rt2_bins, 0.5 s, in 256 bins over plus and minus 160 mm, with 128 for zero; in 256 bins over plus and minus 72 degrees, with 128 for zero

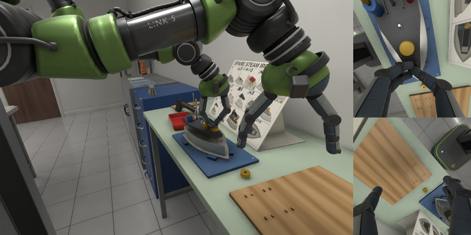R 508 -342 174, 0 0 -100, -76 65 0, 126, tips 0 -73 145, 12 71 147, -12 72 147. L 530 -70 113, -1 0 -100, 93 -38 -1, 0, tips 0 6 144, 12 -6 145, -12 -6 145. Base. Camera 235 -558 344, 31 89 -35, 93 -35 -8

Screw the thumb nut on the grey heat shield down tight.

0 128 128 128 128 128 128 0 128 128 128 128 128 128 128 128 128 127 127 128 127 128 145 248 128 128 128 128 128 128 128 128 128 128 128 128
